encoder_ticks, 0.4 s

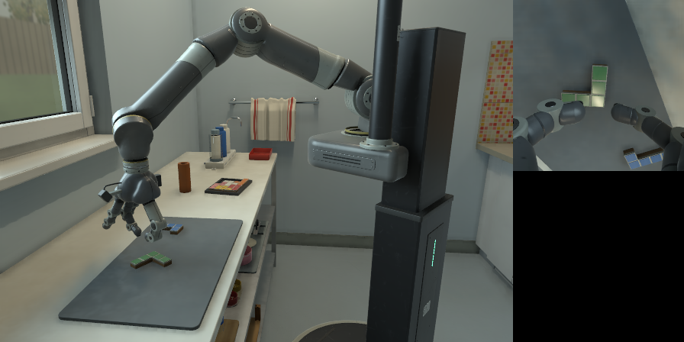R joints -47 58 28 79 -48 59 61, 346 583 81, 1 0 -100, 99 13 1, 29, tips 0 -27 158, 30 122 160, 0 25 161, -30 124 157. Torso joints 807. Camera -468 965 479, 69 -67 -26, -70 -72 -1
1518,2713,2365,2951,1503,2714,2742,29,0,-27,158,30,122,160,0,25,161,-30,124,157,807

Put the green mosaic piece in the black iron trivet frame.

1515,2744,2361,2948,1487,2679,2771,29,0,-27,158,30,126,155,0,25,160,-30,124,157,808
